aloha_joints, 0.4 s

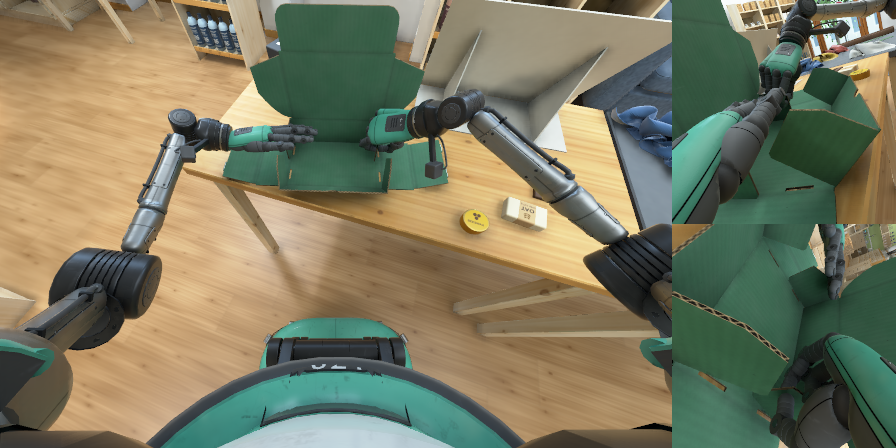R joints 54 41 -47 97 68 -53 -53, 592 -106 34, 42 -1 -91, 15 99 6, 0, tips 18 41 103, 19 55 107, 6 45 62, -10 43 56, -22 42 51. L joints 44 22 -14 66 97 -87 -65, 546 122 24, -20 -58 -79, -30 80 -52, 28, tips 55 -104 74, 26 -141 100, 4 -153 102, -17 -145 98, -38 -123 85. Torso joints 159. Base. Head 0 50. Camera 168 0 459, 45 0 -89, 0 -100 0
[0.771, 0.381, -0.237, 1.144, 1.692, -1.522, -1.141, 0.29, 0.055, -0.104, 0.074, 0.026, -0.141, 0.100, 0.004, -0.153, 0.102, -0.017, -0.145, 0.098, -0.038, -0.123, 0.085, 0.934, 0.722, -0.825, 1.695, 1.195, -0.923, -0.928, 0.00, 0.018, 0.041, 0.103, 0.019, 0.055, 0.107, 0.006, 0.045, 0.062, -0.010, 0.043, 0.056, -0.022, 0.042, 0.051, 0.159, 0.000, 0.000, 0.000, -0.002, 0.873]

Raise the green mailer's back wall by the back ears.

[0.783, 0.365, -0.251, 1.098, 1.680, -1.520, -1.148, 0.29, 0.055, -0.104, 0.074, 0.026, -0.144, 0.097, 0.004, -0.153, 0.102, -0.017, -0.145, 0.097, -0.042, -0.121, 0.087, 0.933, 0.708, -0.834, 1.652, 1.202, -0.919, -0.956, 0.00, 0.020, 0.060, 0.093, 0.023, 0.036, 0.094, 0.006, 0.045, 0.063, -0.010, 0.043, 0.055, -0.021, 0.041, 0.051, 0.158, 0.000, 0.000, 0.000, 0.001, 0.873]
